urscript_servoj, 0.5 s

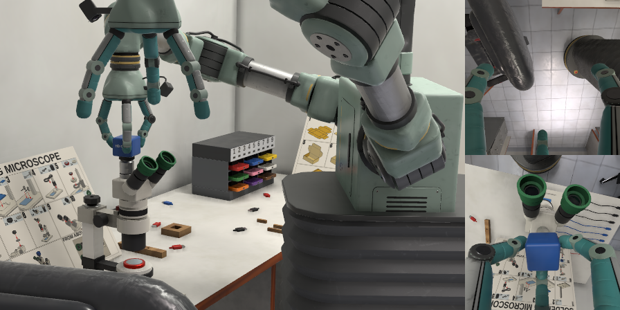R joints 105 24 -81 82 -129 135 150, 534 -120 347, 1 -1 -100, 75 66 0, 46, tips 0 -32 147, 29 17 146, -24 12 146. L joints 151 50 -126 76 -120 149 -131, 426 421 505, -1 0 -100, 0 -100 0, 142, tips 0 82 147, 71 -41 147, -71 -41 147. Torso joints 335. Base. Camera 317 1349 638, 0 -98 -21, -100 0 2
servoj([1.8329, 0.4188, -1.4212, 1.4392, -2.2464, 2.3491, 2.6169]) # right
rq_move(173) # right
set_thumb([0.000, -0.032, 0.147]) # right
set_index([0.029, 0.017, 0.146]) # right
set_middle([-0.024, 0.012, 0.146]) # right
servoj([2.6346, 0.8721, -2.1982, 1.3218, -2.0880, 2.6022, -2.2871]) # left
rq_move(0) # left
set_thumb([0.000, 0.082, 0.147]) # left
set_index([0.071, -0.041, 0.147]) # left
set_middle([-0.071, -0.041, 0.147]) # left
set_torso([0.335])
set_base([0.000, 0.000, 0.0000])

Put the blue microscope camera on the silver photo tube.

servoj([1.8599, 0.4228, -1.4584, 1.4430, -2.1880, 2.3044, 2.3532]) # right
rq_move(129) # right
set_thumb([0.000, -0.044, 0.147]) # right
set_index([0.038, 0.022, 0.147]) # right
set_middle([-0.037, 0.020, 0.147]) # right
set_base([0.000, 0.000, 0.0002])
